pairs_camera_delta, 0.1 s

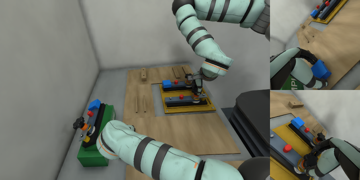R 276 -3 646, 11 79 60, 7 -61 79, 36, tips 12 13 104, 20 61 105, 6 62 105. L -13 199 534, 11 79 60, -4 61 -79, 53, tips 13 -6 105, 20 -72 105, 5 -72 105. Base. Camera 501, -11 -79 -60

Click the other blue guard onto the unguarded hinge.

R: position x=+1 y=+0 z=-1 rotation rx=+2.2 ry=+15.4 rz=+11.7 grip=-17 thumb thumb_x=+3 thumb_y=+25 thumb_z=-6 index index_x=-1 index_y=-11 index_z=-3 middle middle_x=-1 middle_y=-11 middle_z=-4 | L: position x=+0 y=+0 z=+0 grip=+1 thumb thumb_x=-1 thumb_y=+0 thumb_z=-1 index index_x=+0 index_y=+0 index_z=+0 middle middle_x=+0 middle_y=+0 middle_z=+0 | base forward=+0 left=+0 turn_left=+0.0
